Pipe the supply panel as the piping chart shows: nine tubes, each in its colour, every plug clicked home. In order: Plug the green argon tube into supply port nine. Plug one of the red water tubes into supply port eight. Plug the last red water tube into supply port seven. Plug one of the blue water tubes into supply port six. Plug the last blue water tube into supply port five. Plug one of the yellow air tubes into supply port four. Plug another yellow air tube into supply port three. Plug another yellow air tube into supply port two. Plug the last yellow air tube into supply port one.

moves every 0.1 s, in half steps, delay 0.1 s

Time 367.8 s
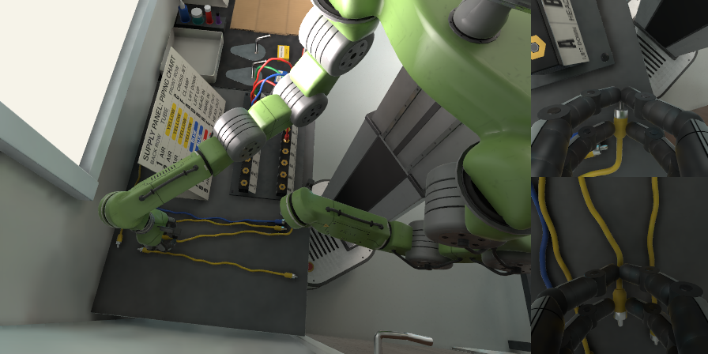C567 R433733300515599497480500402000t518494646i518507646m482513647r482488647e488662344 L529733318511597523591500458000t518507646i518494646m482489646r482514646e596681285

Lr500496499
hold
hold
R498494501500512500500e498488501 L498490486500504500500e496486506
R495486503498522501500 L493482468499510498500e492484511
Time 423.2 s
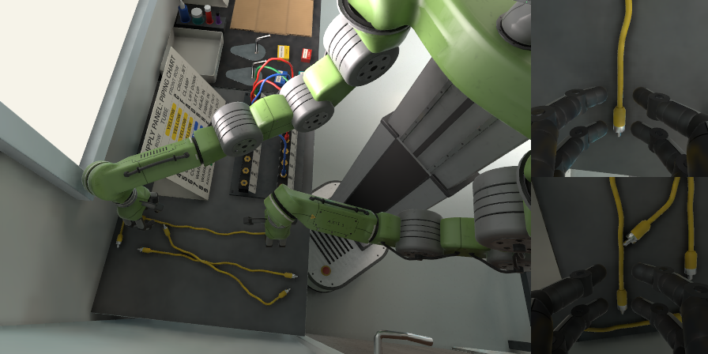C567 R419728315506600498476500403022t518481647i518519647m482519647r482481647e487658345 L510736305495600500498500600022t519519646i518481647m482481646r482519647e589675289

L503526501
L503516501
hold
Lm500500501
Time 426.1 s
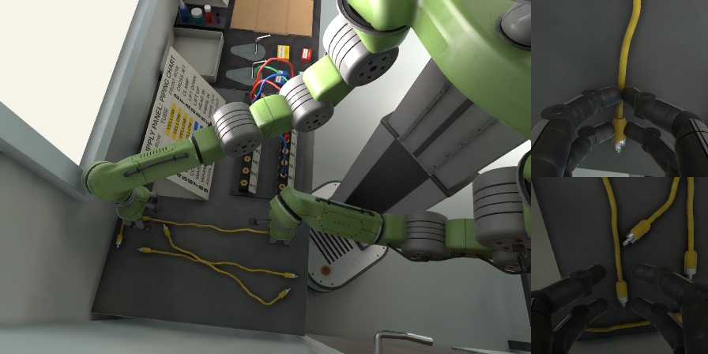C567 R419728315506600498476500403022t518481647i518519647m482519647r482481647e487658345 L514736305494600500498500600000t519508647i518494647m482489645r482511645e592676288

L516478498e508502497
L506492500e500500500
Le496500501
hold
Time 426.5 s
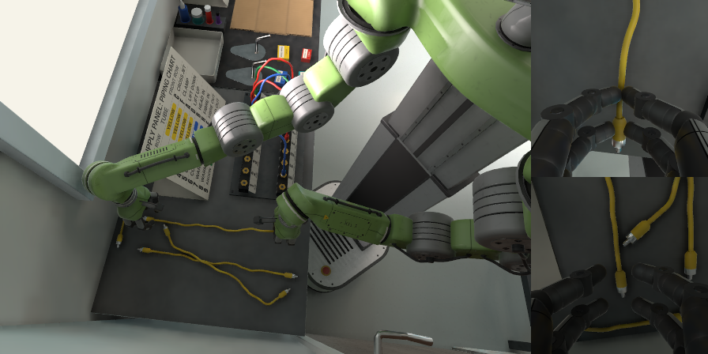C567 R419727315506600498476500403022t518481647i518519647m482519647r482481647e487658345 L516732304494600500499500600000t519508647i518494647m482489645r482511645e595676288

hold
hold
R508526499500490500500e501502497 Le498490501
R512554498501482502500e502516495 Le498488501
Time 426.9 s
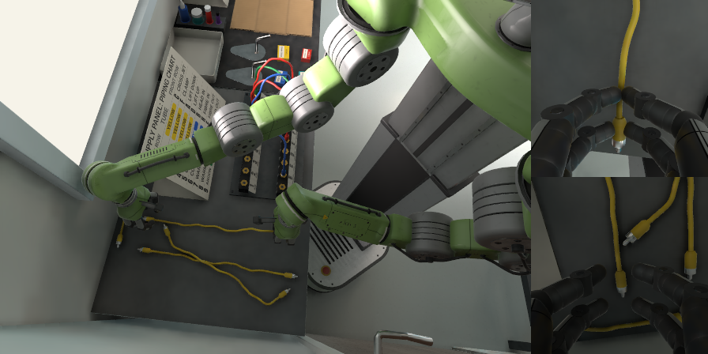C567 R419728315506600498477500403022t518481647i518519647m482519647r482481647e487658345 L516732304495600500498500600000t519508647i518494647m482489645r482511645e595676288

R512558498501484502500
R506544500501490502500
R504528499
R504520501
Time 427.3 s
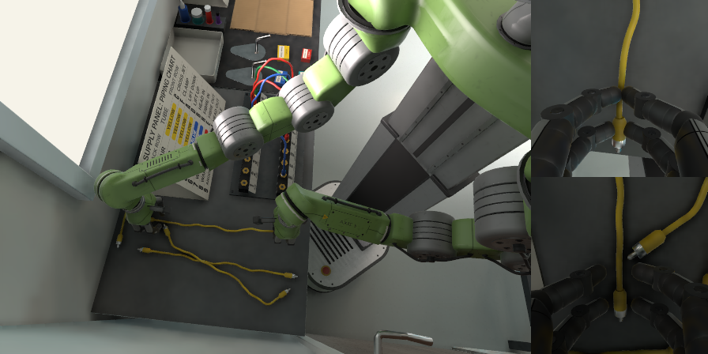C567 R420739315506600500486500401022t518481647i518519647m482519647r482481647e487662345 L516732304495600500498500600000t519508647i518494647m482489645r482511645e595674288

R502510499500500500500
hold
hold
Rt500503500i500497500m500497500r500503500
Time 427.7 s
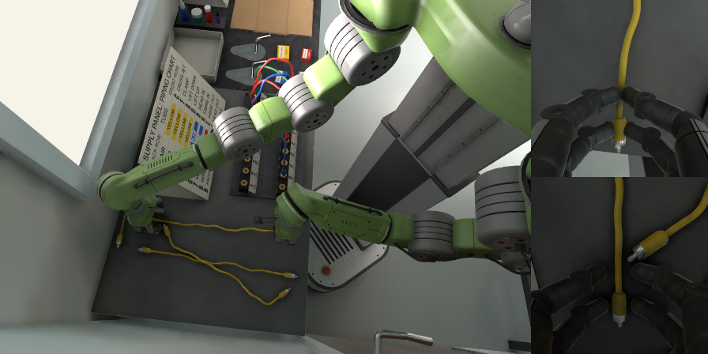C567 R420740315505600499487500401022t518481647i518519647m482519647r482481647e486662344 L516732304494600500498500600000t519508647i518494647m482489645r482511645e595674288

Rt500505500i500495500m500495500r500505500
R505506502t500505500i500495500
Rt500505500i500495500m500495500r500505500
Rt500505500i500495500m500496500r500505500
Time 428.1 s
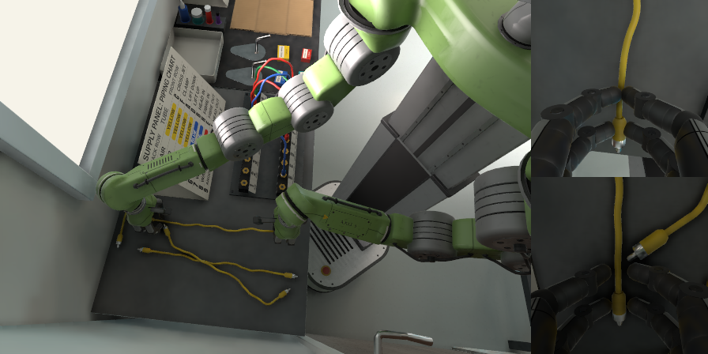C567 R420740315505600499487500401013t518486647i518515647m482515646r482485646e487662344 L516732304495600500498500600000t519508647i518494647m482489645r482511645e595674288

Rt500505500i500495500m500496500
Rt500505500i500495500m500501500r500499500
Rt500505500i500495500m500501500r500499500
Rt500506500i500494500
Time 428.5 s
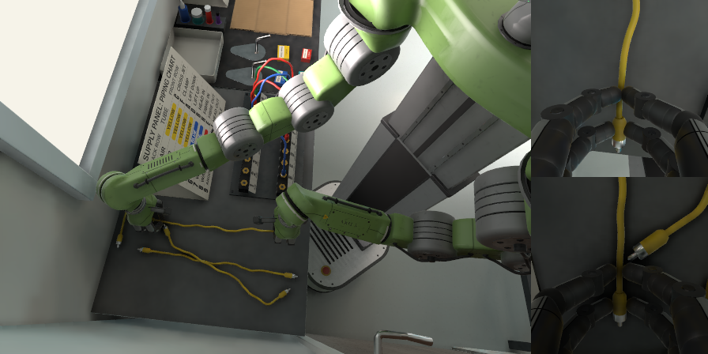C567 R420740315505600499487500401003t518491647i518510647m482514646r482486646e487662344 L516732304495600500498500600000t519508647i518494647m482489645r482511645e595674288

Rt500507499i500493499
Rt500506499i500492499
Rt500516491i500478488m500482492r500518492
Rt500529482i500461473m500464479r500536479
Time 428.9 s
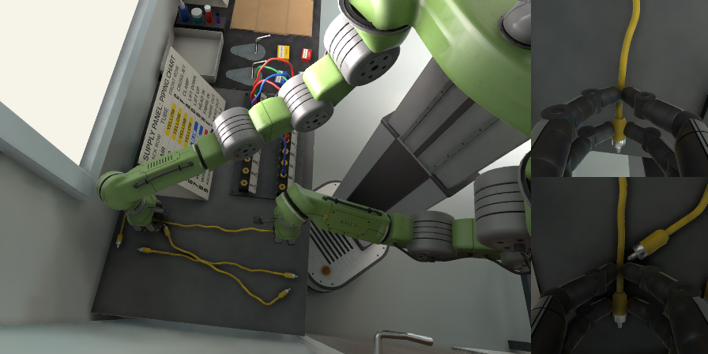C567 R420740315505600499487500401001t518492649i518509649m482514646r482486646e487662344 L516732304495600500498500600000t519508647i518494647m482489645r482511645e595674288

Rt500538471i500450457m500454465r500546465
Rt500538473
Rt500537473i500452459m500455466r500544467
hold
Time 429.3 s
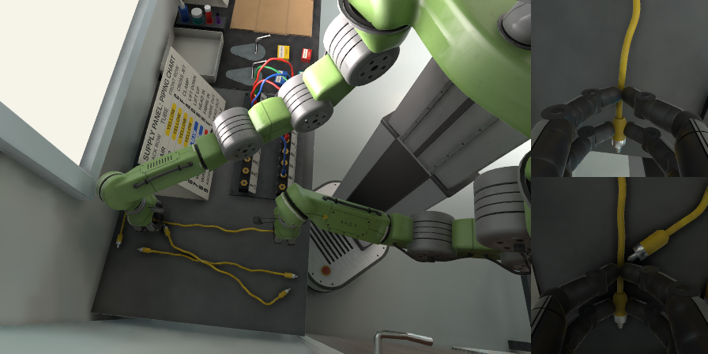C567 R420740315505600499487500401000t518494647i518508647m482511645r482489645e486662344 L516732304495600500499500600000t519508647i518494647m482489645r482511645e595674288

hold
R504498501
R504490501
R504478501
R504464501
R504460501
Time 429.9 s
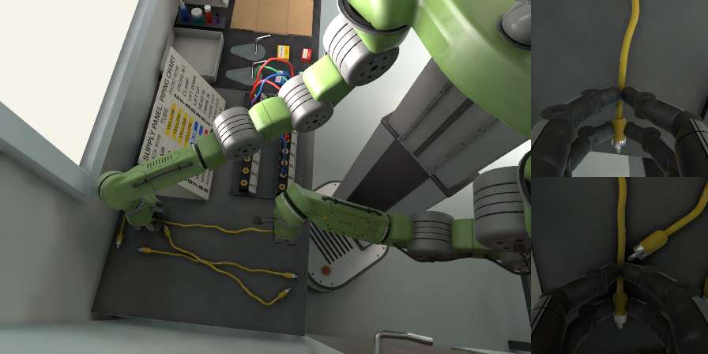C567 R420739315506600500487500401000t518494647i518508647m482511645r482489645e487662345 L516732304495600500498500600000t519508647i518494647m482489645r482511645e595674288

R503462501
R502476499
hold
hold
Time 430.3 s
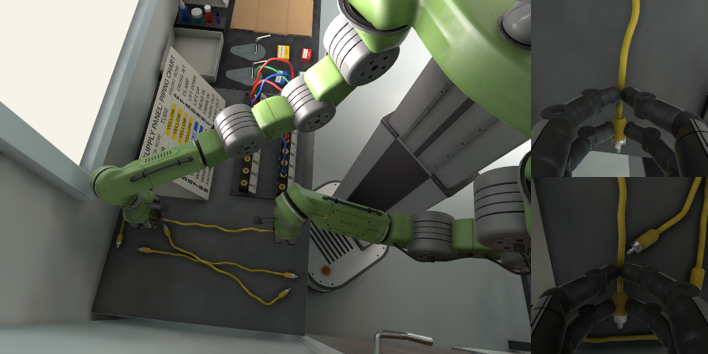C567 R420732315505600499487500401000t518494647i518508647m482511645r482489645e488660345 L516732304495600500498500600000t519508647i518494647m482489645r482511645e595674288

R503498501
hold
R504496499498502501500 L503498497501500502500
R512488485492510503500 L498498482501500508500
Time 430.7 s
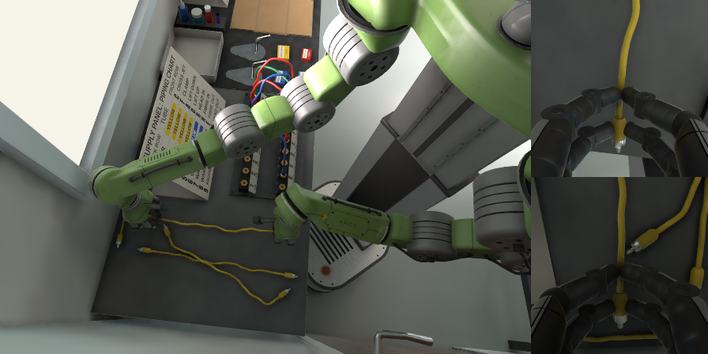C567 R420732315506600500487500401000t518494647i518508647m482511645r482489645e488660345 L516732304495600500499500600000t519508647i518494647m482489645r482511645e595674288

R520476472486520503500 L494498464502498516500
R527466463482528502500e533516509 L493496450500498523500e521506494
R528460460477530502500 L490494442499498528500
R523460464476532498500 L489494440499496532500
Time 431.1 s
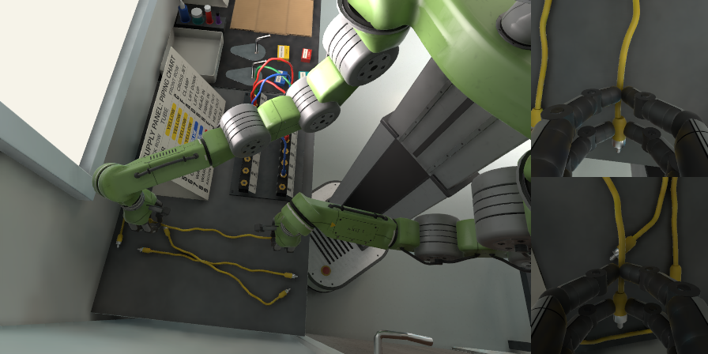C567 R423728310503599490474491404000t518494647i518508647m482511645r482489645e492661346 L514731298485599501498499600000t519508647i518494647m482489645r482511645e600676287

R516460469475532496500 L488496443498496530500
R509460471474530492500 L483494447500498530500
R505464473475530490500 L481492447500498530500
R503464473475530490500 L480490450498496530500
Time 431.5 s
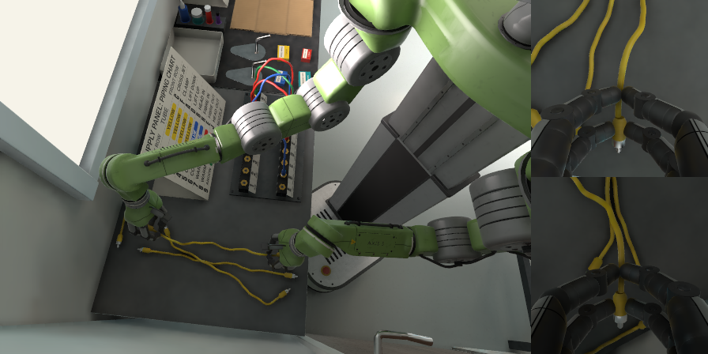C567 R427719302501596472453476415000t518494647i518508647m482511645r482489645e497662349 L510730286464593500496498600000t518508647i518494647m482489645r482511645e610678287

R506462475475530490500 L479488454497496529500
R508460474474528488500 L476482457497496529500
R507460472474528486500 L475478460498496530500
R508462469474528486500 L474476463500496530500
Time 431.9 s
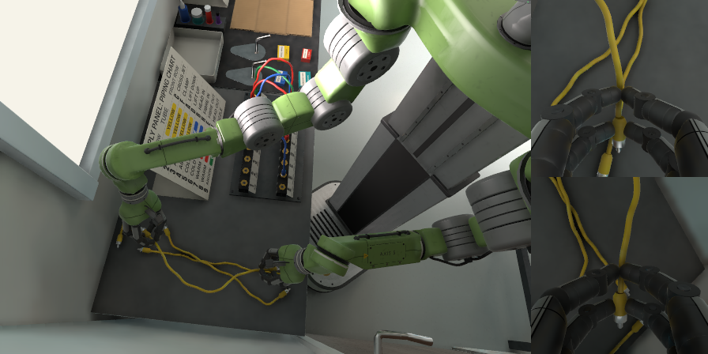C567 R427711296500590456434467433000t518494647i518508647m482511645r482489645e499661351 L505727276446584498494498600000t518508647i518494647m482489645r482511645e615681289

R508462468472528487500 L475474466499496528500
R508462469472526487500 L474470469499494528500
R510460469473526489500 L475468473499494528500
R511460466471526489500 L474464475499496528500
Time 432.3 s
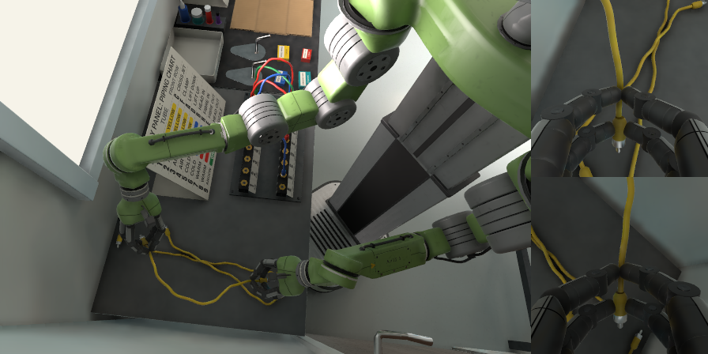C567 R428703289498579439419464455000t518494647i518508647m482511645r482489645e502661353 L499722268430572496491497600000t518508647i518494647m482489645r482511645e617683291

R515462465471526491500 L476464479499496526500
R517460464469526492500 L476462481499496526500
R517462464470526494500 L476460485499496528500
R519462465471526496500 L479460488501496527500
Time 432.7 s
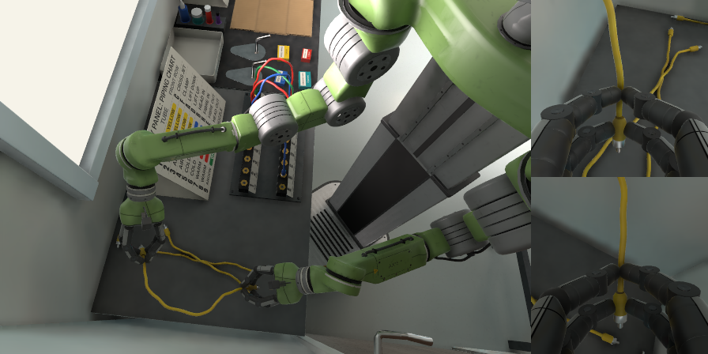C567 R431695281490566425409463479000t518494647i518508647m482511645r482489645e508664355 L493714263418557494489495599000t518508647i518494647m482489645r482511645e617684292

R522462467470528498500 L480460492501496527500
R524464472468528501500 L481462494501496525500
R525468476468526501500 L483462495502496525500
R529470485467524503500 L486464497502498525500
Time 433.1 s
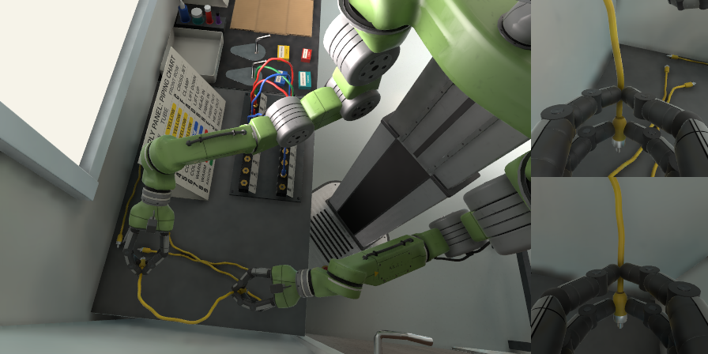C567 R434687274476549416407463506000t518494647i518508647m482511645r482489645e519669357 L488705261409541492488492599000t518508647i518494647m482489645r482511645e617686292

R533472492468524505500 L487464498502498523500
R537476502469524507500 L489468500502498523500
R539476509467524510500 L489470500502498523500
R545480518467524510500 L491474499501498521500
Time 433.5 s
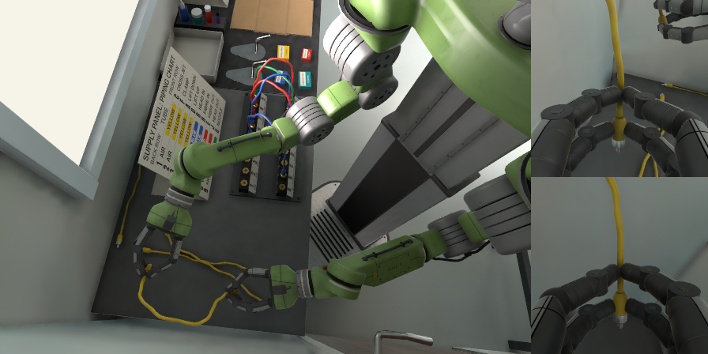C567 R440680272459529413411465530000t518494647i518508647m482511645r482489645e533674362 L484697260404525491487489599000t518508647i518494647m482489645r482511645e617688292

R550484522467522510500 L492476501500500519500
R561486527466522512500 L490478501502502518500
R570488535466522512500 L488484502502502516500
R583500547468522511500 L484492502502504516500
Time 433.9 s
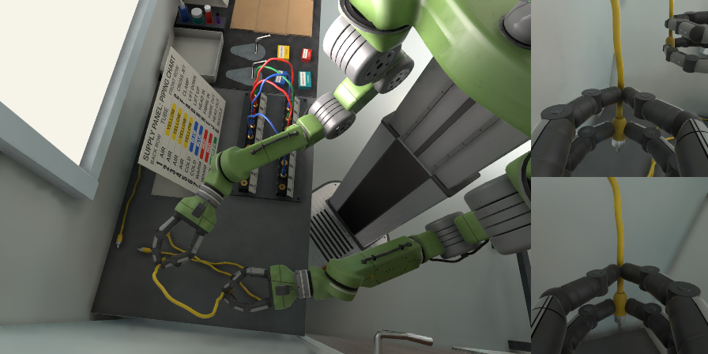C567 R450675276444505417420469552000t518494647i518508647m482511645r482489645e549680370 L482692260401511491489486598000t518508647i518494647m482489645r482511645e616691292

R592510554471520508500 L482502502501504515500
R599514556474518505500 L477510502500506511500
R605514550477516502500 L476514504500508511500
R609518538480512499500 L478514510500510511500
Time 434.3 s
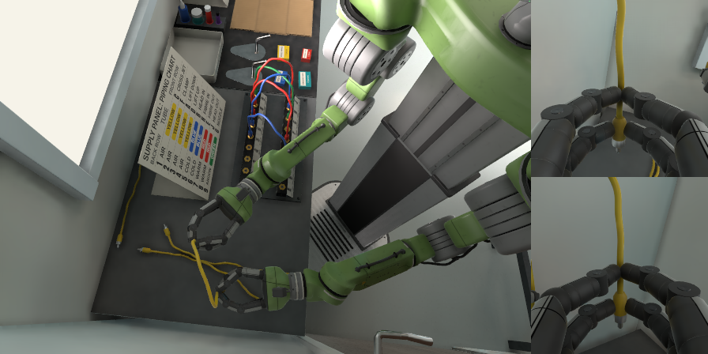C567 R468676287432486428431478569000t518495647i518508647m482511645r482489645e565687387 L478692260400501494494484599000t518508647i518494647m482489645r482511645e613696291

R610522522483510495500 L481514513500508511500
R615522512487510494500 L482514515500510513500
R613520506489510493500 L481514513500510513500
R598518505495508491500 L484510508500508511500
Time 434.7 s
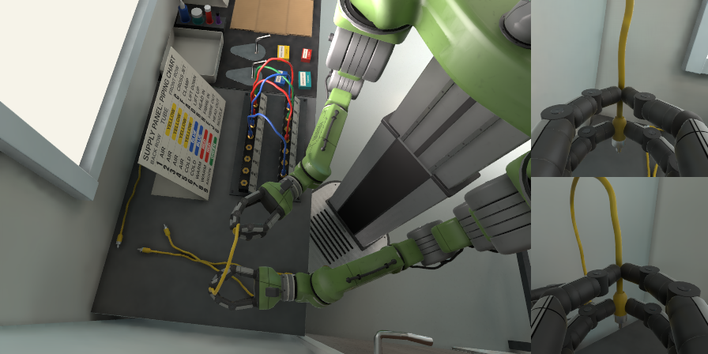C567 R491679294425481436437490577000t518495647i518508647m482511645r482489645e560686407 L474695263400493500502484599000t518508647i518494647m482489645r482511645e608701289

R576518505499504490500 L487506505499506509500
R545512501 L494502500
Re483516493 Le496498499
hold
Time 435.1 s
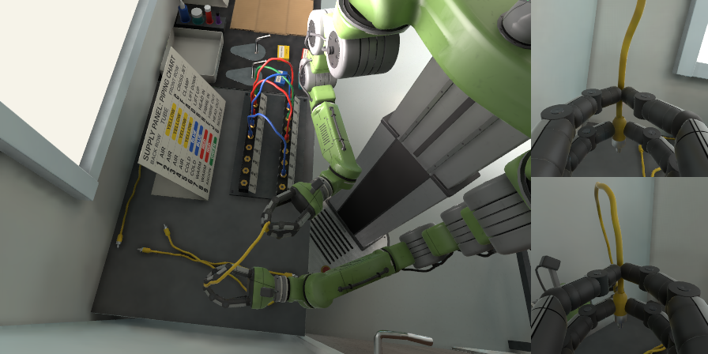C567 R506683296422484439439496579000t518495647i518508647m482511645r482489645e541686409 L470696264401486505507485599000t518508647i518494647m482489645r482511645e605703288

hold
hold
hold
hold
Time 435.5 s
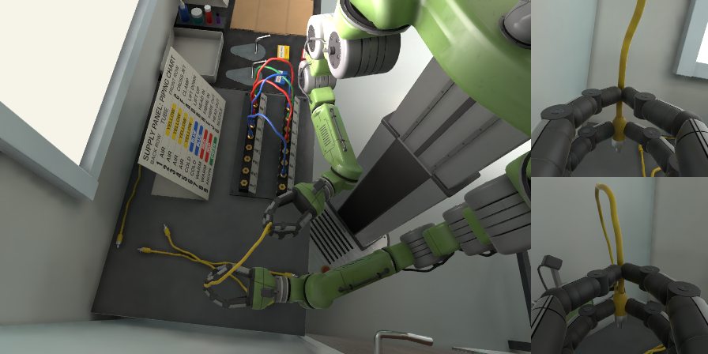C567 R506683296422484439439495579000t518495646i518508648m482511645r482489645e541688409 L471696264401486505507485599000t518508647i518494647m482489645r482511645e605703288

Rt501533476
R502500499
hold
hold
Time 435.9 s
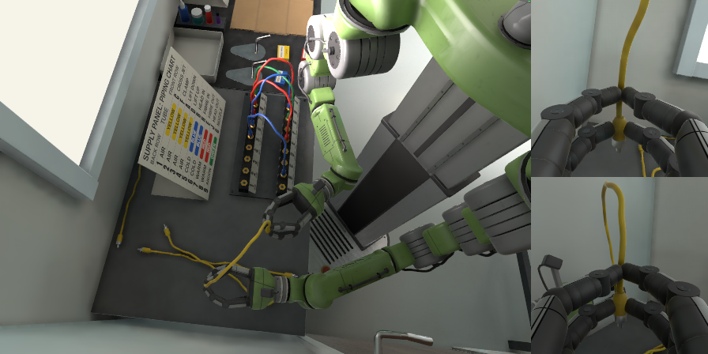C567 R506683296422484439439495579000t518497646i518508647m482511645r482489645e541688409 L471696264401486505507485599000t518508647i518494647m482489645r482511645e605703288

R501500502
hold
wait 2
L503498501501500502500 B499501497
B499501494
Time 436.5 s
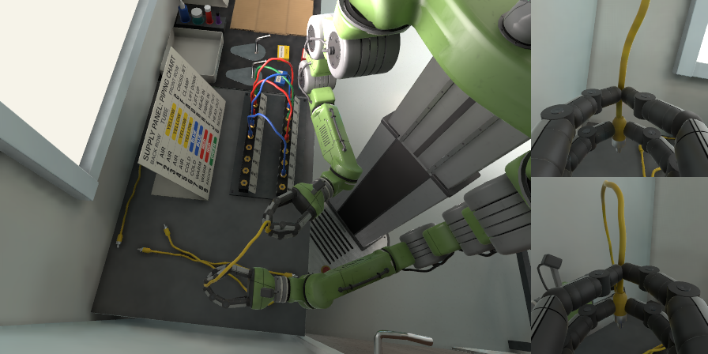C567 R506683296422484439439495579000t518497646i518508647m482511645r482489645e541688409 L471696264401486505507485599000t518508647i518494647m482489645r482511645e605703288

B499502491
L502500499 B498502489
B497503487
B497503486
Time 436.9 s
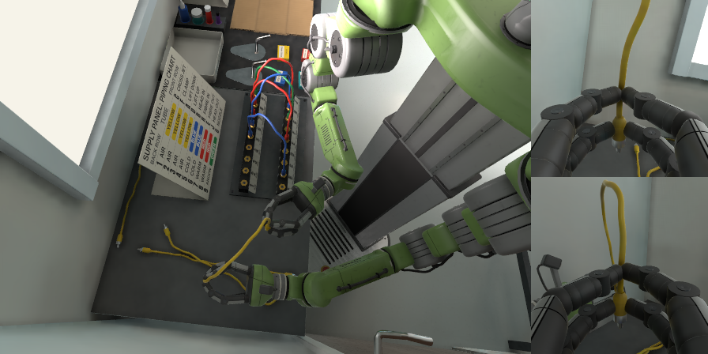C567 R506683297421484441441495581000t518497646i518508647m482511645r482489645e544688410 L470696267401486507509485598000t518508647i518494647m482489645r482511645e604703287

L503498501 B498504484
B497504483
B497504483
B497504483
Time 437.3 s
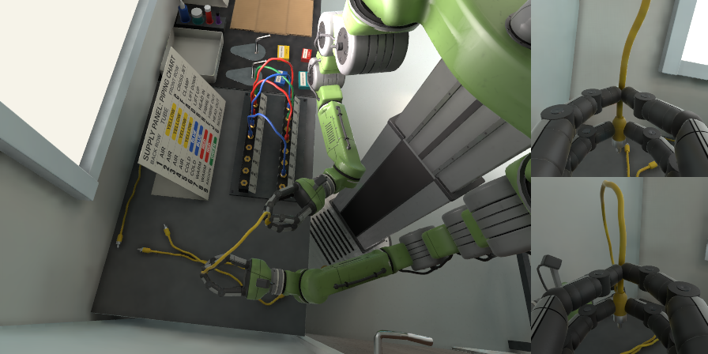C567 R506683301418484445445495583000t518497646i518508647m482511645r482489645e549688411 L468696272402486512514485598000t518508647i518494647m482489645r482511645e604703286

B497504483
B497504484
B498503486
B498503487
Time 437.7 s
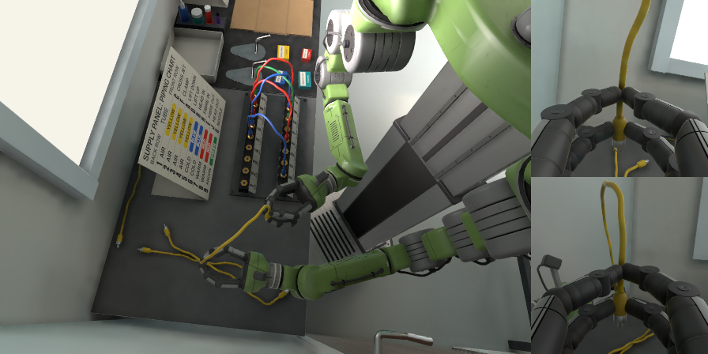C567 R506683304416484449449495586000t518497646i518508647m482511645r482489645e554688413 L467696277402486516519485597000t518508647i518494647m482489645r482511645e603703285

B498502489
B498502492
B499501495
hold
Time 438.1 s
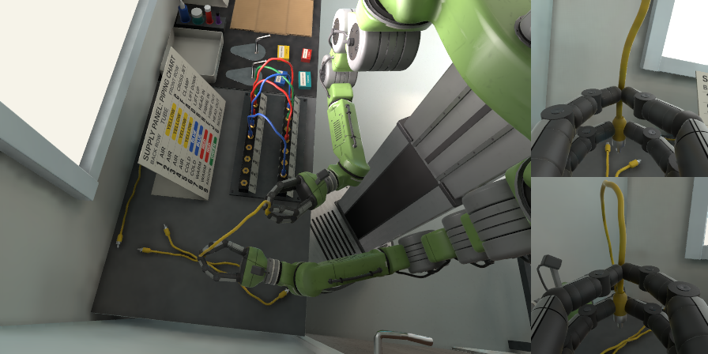C567 R506683306414484451452495587000t518497646i518508648m482511645r482489645e558688413 L466696281403486520522485596000t518508647i518494647m482489645r482511645e603703284

B499501495
B497503485
B495506472
B493509459
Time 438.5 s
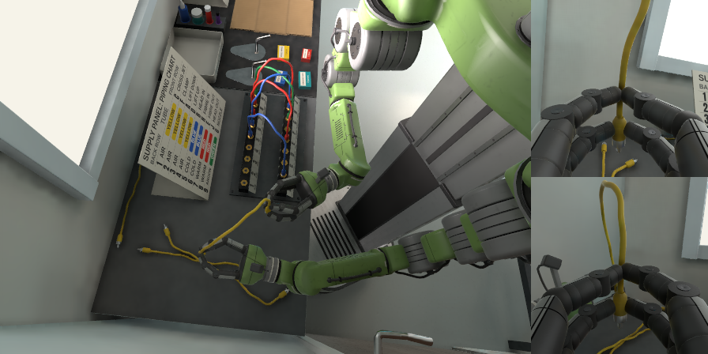C567 R506683308413484453453495588000t518497646i518508648m482511645r482489645e560688414 L466696283403486522524485596000t518508647i518494647m482489645r482511645e602703284

B492512449
B490515439
B488517431
B487518425
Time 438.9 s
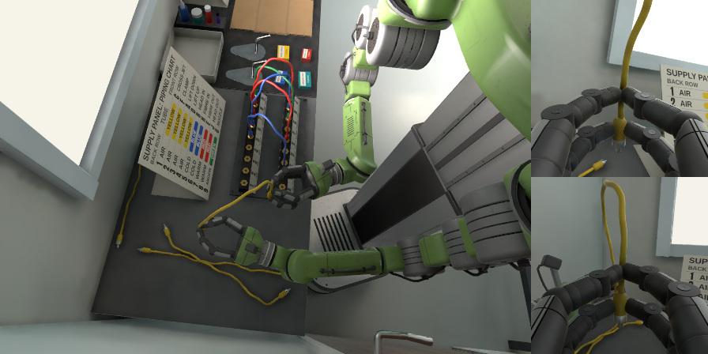C567 R508683318407484466466495594000t518497646i518508648m482511645r482489645e576688415 L465696299407486535537485592000t518508647i518494647m482489645r482511645e600703280

B488518422
B487518420
B487518420
B488518424
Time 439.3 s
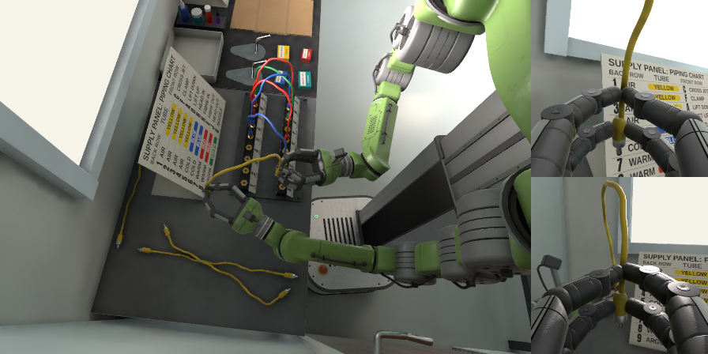C567 R514683333402484488488495599000t518497646i518508648m482511645r482489645e602688413 L468696325418486555557485581000t518508647i518494647m482489645r482511645e595703276

B489517430
R499500497 B489515438
B491512447
B493510457
